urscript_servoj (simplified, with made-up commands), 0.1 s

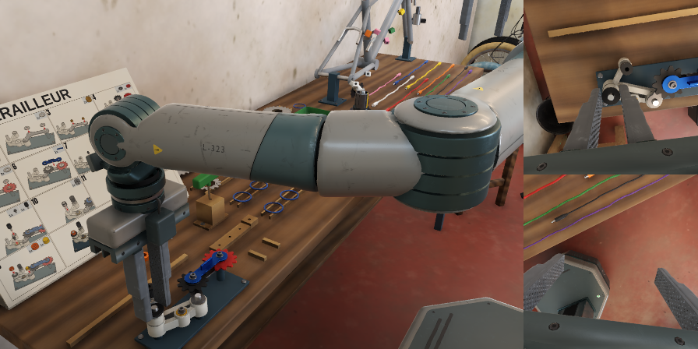R joints 121 95 -91 130 -72 114 -106, 326 -500 1009, 0 0 -100, -56 -83 0, 128. L joints 75 85 -76 71 89 -88 -14, 455 779 846, 0 0 -100, 0 -100 0, 25. Torso joints 610. Base. Camera 36 1135 1323, 49 -74 -46, -83 -55 0
right: servoj([2.1038, 1.6516, -1.5878, 2.2702, -1.2559, 1.9813, -1.8563])
right: rq_move(0)
left: servoj([1.3031, 1.4920, -1.3247, 1.2439, 1.5581, -1.5438, -0.2526])
left: rq_move(204)
set_torso([0.610])
set_base([0.000, 0.000, 0.0000])

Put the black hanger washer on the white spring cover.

left: servoj([1.2939, 1.4923, -1.3294, 1.2420, 1.5619, -1.5301, -0.2549])
left: rq_move(209)
set_base([0.000, 0.000, 0.0003])
